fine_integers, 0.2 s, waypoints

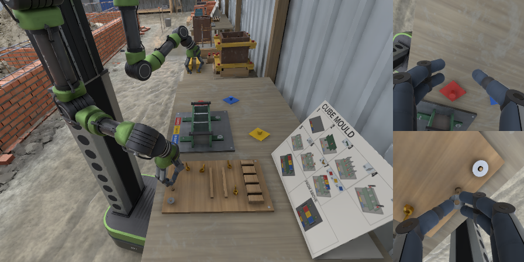R 387 -265 919, -2 -3 -100, -50 -87 3, 7, tips 0 -15 144, 12 10 146, -12 9 146. L 254 528 1013, 0 0 -100, 87 50 0, 39, tips 0 29 145, 12 -27 147, -12 -28 147. Base. Camera 637 -702 1500, -25 76 -60, 96 27 -6
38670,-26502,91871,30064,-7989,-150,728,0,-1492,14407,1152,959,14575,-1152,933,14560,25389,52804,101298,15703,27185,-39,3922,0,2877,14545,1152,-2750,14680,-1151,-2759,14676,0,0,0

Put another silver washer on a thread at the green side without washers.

37791,-21529,91818,30658,-5893,-97,0,0,-1067,14265,1152,613,14450,-1152,585,14459,25360,52842,101280,15694,27131,-47,3923,0,2934,14536,1152,-2744,14682,-1151,-2747,14699,15,2,0
